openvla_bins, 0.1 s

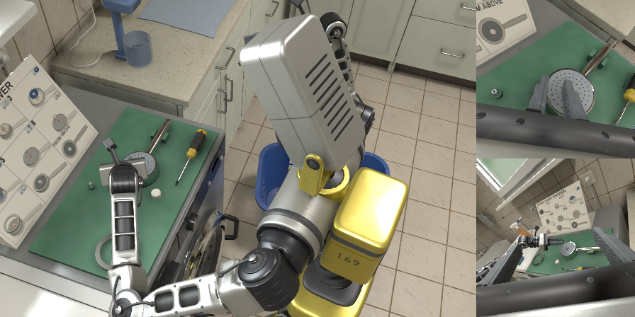R 38 -282 1254, -97 25 -4, -17 -50 85, 110. L -305 9 1331, -21 -24 95, 97 -17 18, 22. Base. Camera 1996, 3 -62 -78

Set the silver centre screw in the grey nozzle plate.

128 128 128 128 128 128 255 114 135 121 129 127 127 39 128 128 128
